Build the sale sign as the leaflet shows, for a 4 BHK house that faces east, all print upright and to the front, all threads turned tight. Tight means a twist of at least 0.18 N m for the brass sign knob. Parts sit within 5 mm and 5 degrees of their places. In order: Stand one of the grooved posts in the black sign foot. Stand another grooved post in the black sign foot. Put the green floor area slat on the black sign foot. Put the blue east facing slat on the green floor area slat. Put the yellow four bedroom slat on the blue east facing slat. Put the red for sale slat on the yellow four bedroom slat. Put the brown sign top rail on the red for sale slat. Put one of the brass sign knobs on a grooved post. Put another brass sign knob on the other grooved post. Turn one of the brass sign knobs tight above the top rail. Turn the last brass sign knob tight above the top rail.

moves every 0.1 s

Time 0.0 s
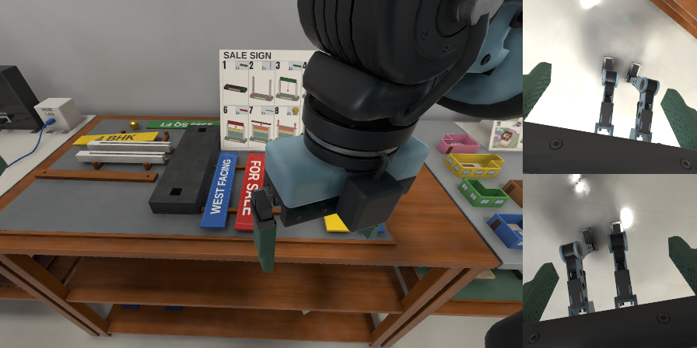C540 R518557283500600500595500530110e590518305 L433533279501600500595499532110e383505227 E481541

hold
R500497500e497506503 L500497500e499505505
R500491499e492513508 L500491499e498511513
R500484500e488512509 L501483500e499509517
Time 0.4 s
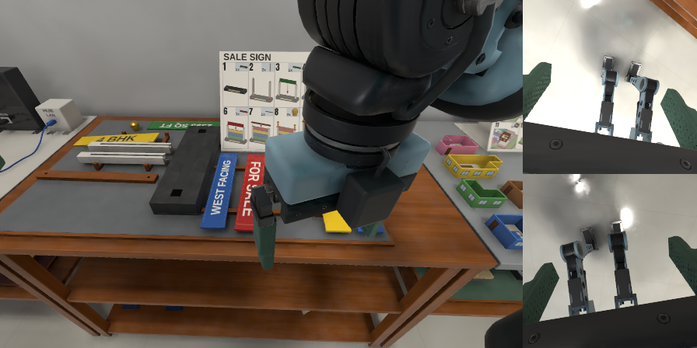C540 R518556283500600500595500530110e588523307 L432532279501600501595499531110e382509230 E481541

R499477500501500500500e487506507 L500477500501500500500e501497512
R500473500e486501505 L500472499e503484504
R500474499e488497503 L500474499e504478500
R500477500e491495501 L501477500e503478498
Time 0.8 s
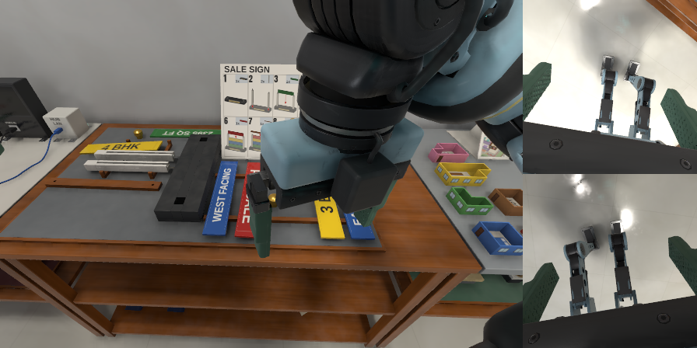C540 R517555285499600501595500530110e582533312 L432530282500600501595499532110e383514235 E481541

R500480500500500500500e493493500 L500481501e502480498
R500480500e495491499 L500480500e502480498
R500480500e497487498 L500480500e502479498
R500483500e501484496 L500483500e501480497
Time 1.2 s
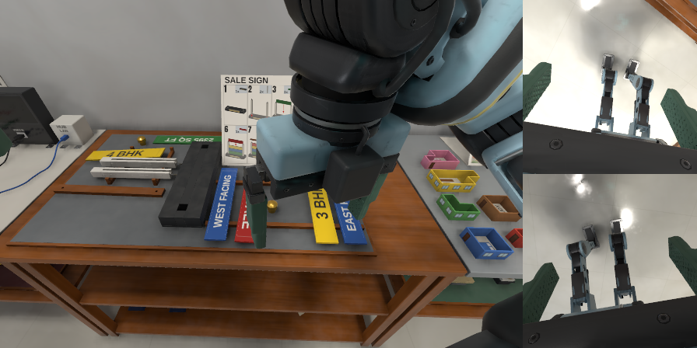C540 R516556289499600501595500530110e579539315 L431531285500600501595499532110e383515238 E481541

R499490500e503486496 L500490501e500484497
R499498501499500500500 L499498502499500500500
R500501501
hold
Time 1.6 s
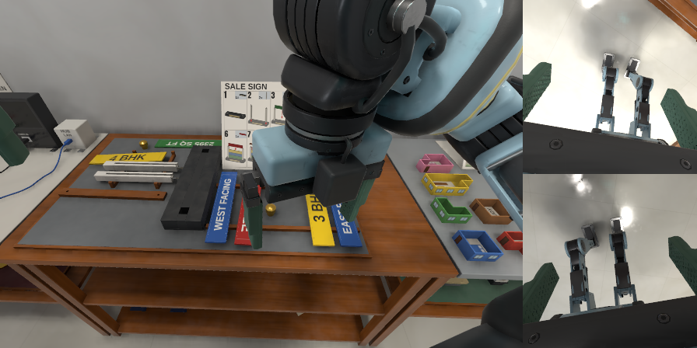C540 R515559290499600500595501530110e579540315 L430535287500600500595500532110e382516239 E481541

hold
hold
hold
B501502496
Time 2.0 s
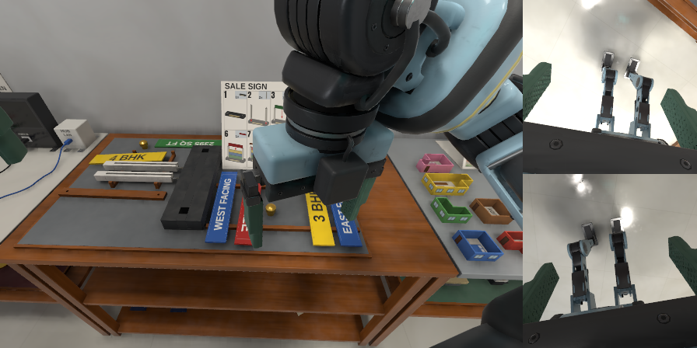C540 R515559290499600500595501530110e579540315 L430534287500600500595500532110e382515239 E481541

B504506489
B506511481
B508515474
B511518467
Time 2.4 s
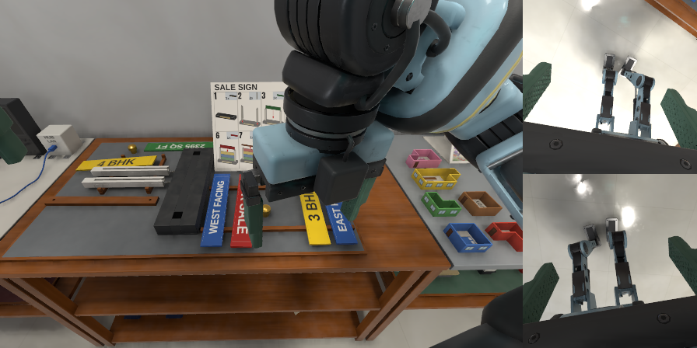C540 R515559290499600500595501530110e579540316 L430534287500600500595500532110e383515237 E481541

B513521460
B515524454
B517527448
B519530444
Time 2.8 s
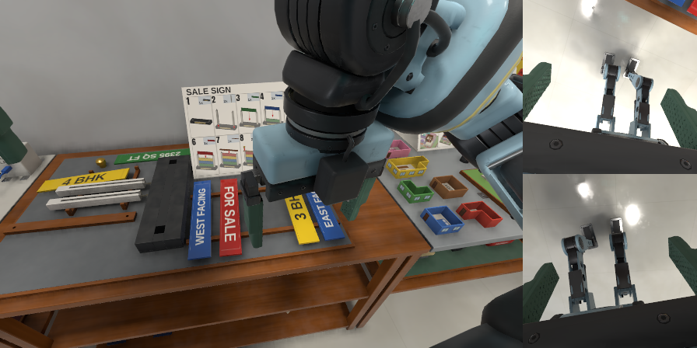C540 R515559290499600500595501530110e578540317 L430534287500600500595500532110e383515236 E481541

B520532440
B522534436
B523535433
B524536431
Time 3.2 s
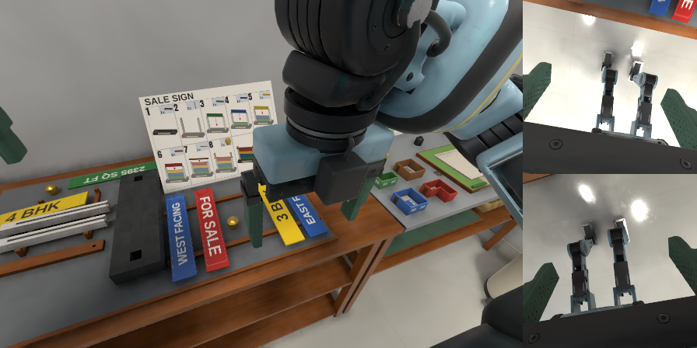C540 R515559290499600500595501530110e578540317 L430534287500600500595500532110e384515235 E481541

B524536430
B524537429
B524537430
B523536431
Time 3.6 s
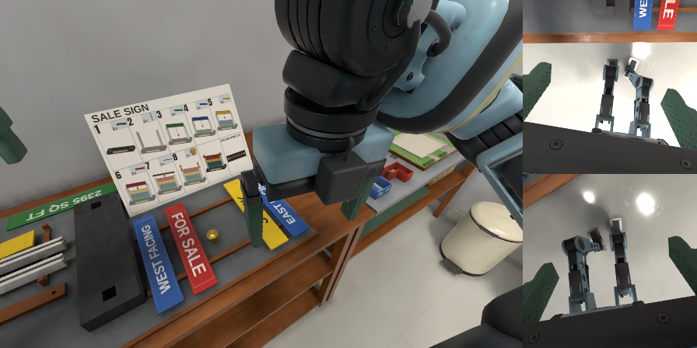C540 R515559290499600500595501530110e578540317 L430534287500600500595500532110e384515235 E481541

B522535433
B521533436
B520531440
B519529444
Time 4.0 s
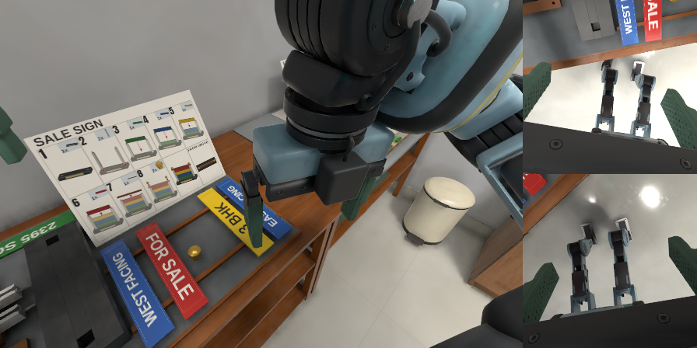C540 R515559290499600500595501530110e578540316 L430534287500600500595500532110e383515236 E481541

B517527449
B515524455
B513521461
B510518468
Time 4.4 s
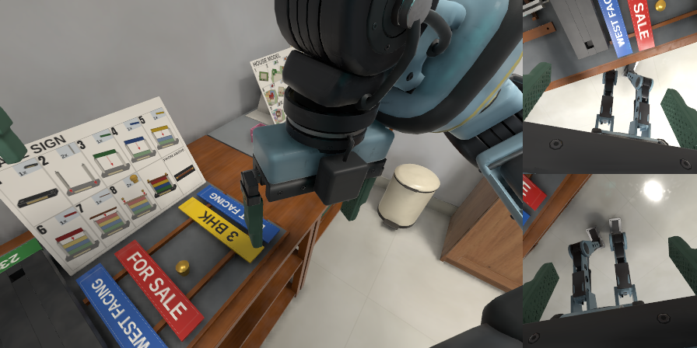C540 R515559290499600500595501530110e579540316 L430534287500600500595500532110e383515237 E481541

B508514475
B506510482
B503506489
hold
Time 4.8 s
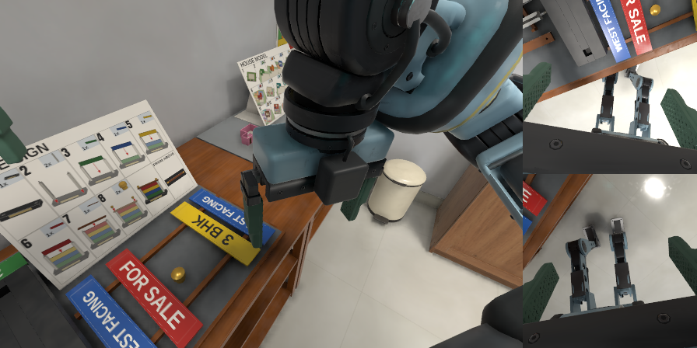C540 R515559290499600500595501530110e579540315 L430534287500600500595500532110e383515238 E481541

hold
hold
hold
hold
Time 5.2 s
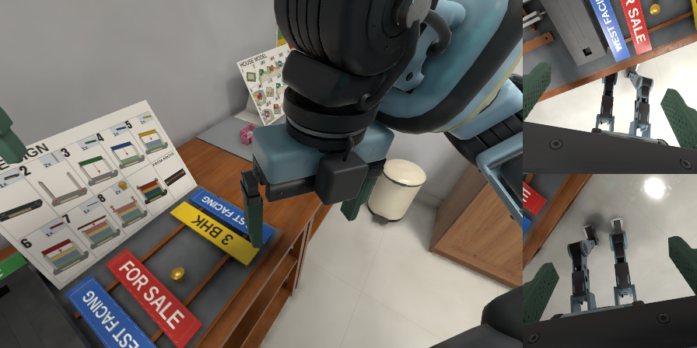C540 R515559290499600500595501530110e579540315 L430534287500600500595500532110e382515239 E481541

E504501
E524504
E555509
E586513
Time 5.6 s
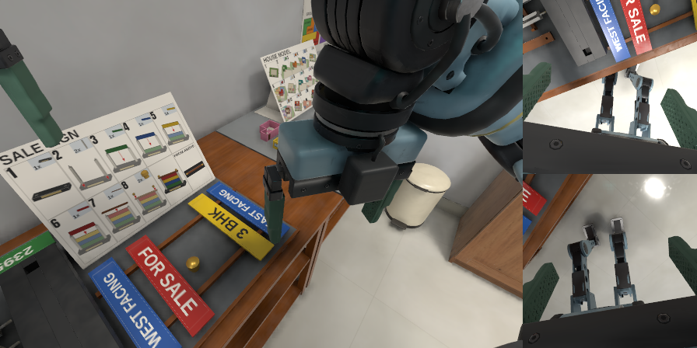C542 R524558288499600500598501517110e590539305 L439534296500600500598500519110e385515254 E489542

E605516
E603516
E581513
hold
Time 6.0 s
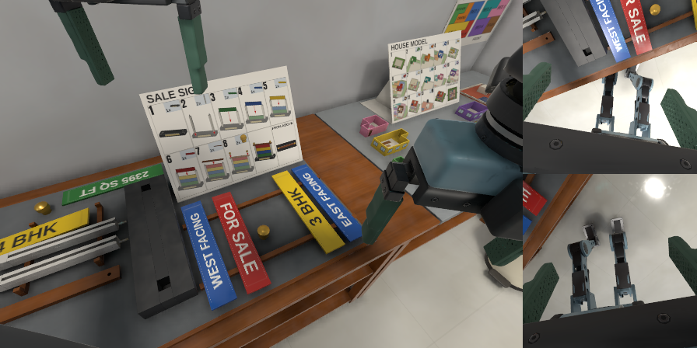C545 R547557275500600501597501477110e614537263 L472532316500600500598500478110e406513299 E512546

hold
hold
hold
hold
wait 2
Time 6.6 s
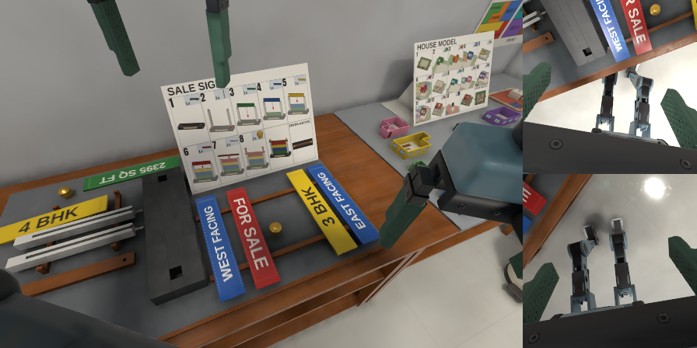C546 R549556273500600501596501472110e616537258 L476532317501600500597500474110e410513303 E515546

L496505500501496501500e494497496
L491513501502492502481e488494492
L483523503504484504500e480493488
L476533504506477506465e477498488
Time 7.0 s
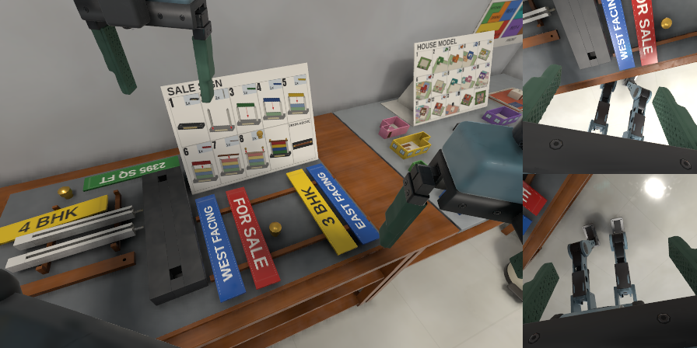C546 R549556273500600501596501472110e616537259 L471540318495600504600505492085e405511300 E515546

L469543504507471507500e476509491
L465549505507467508475e478516494
L463550505508465509500
L463550504508465509475
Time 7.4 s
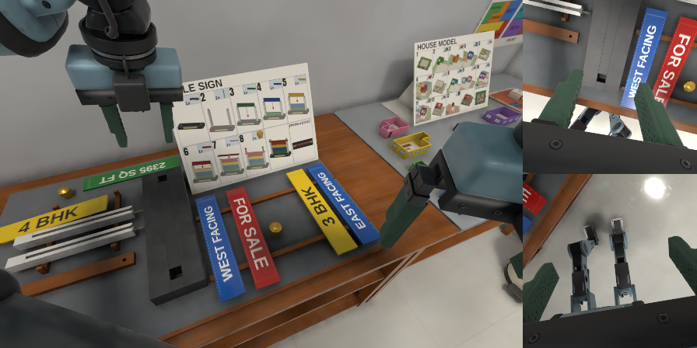C546 R549556273500600501596501472110e616537258 L456560320479597509590515541046e395517297 E515546

L464550503509465509500e484512494
L464550503509465509500e488507494
L464549503508465509500
L464550502508466509500
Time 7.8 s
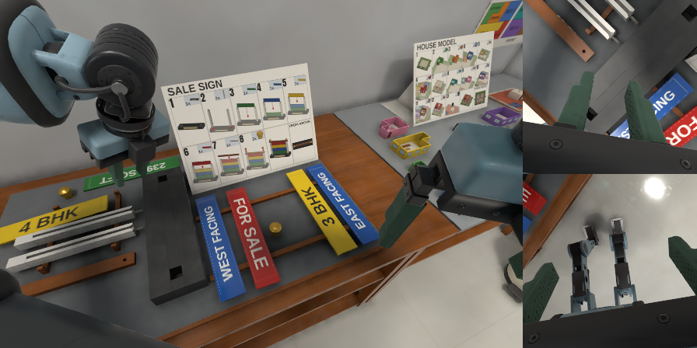C546 R549557273500600501596501472110e616537259 L440583321462592505554518582032e389523295 E515546

L464550502508465510500
L465550501508465509500
L465549501509466509500e495520500
L466549501509466509500e496519500
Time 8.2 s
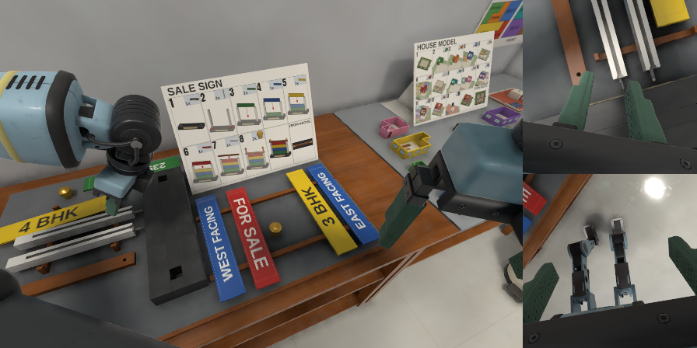C546 R549557273500600501596501472110e616537258 L425604322450586493503511599032e386533296 E515546

L470545501508469508500e496522500
L474540501507473507500
L481529500505480505500
L488516500503488503500
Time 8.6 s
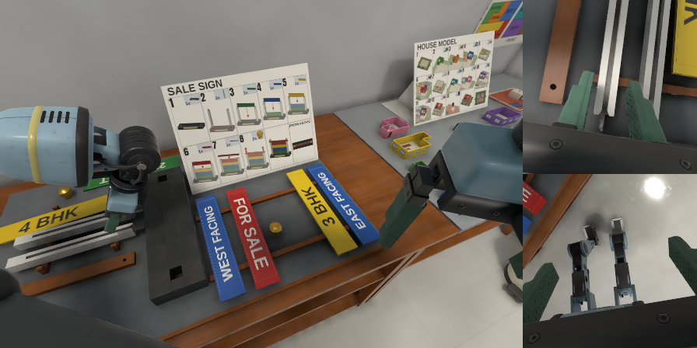C546 R549556273500600501596501472110e616537258 L415619322447582481467501594032e385541296 E515546

L495507500502495501500
hold
L500500500500500500500
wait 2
L500507500
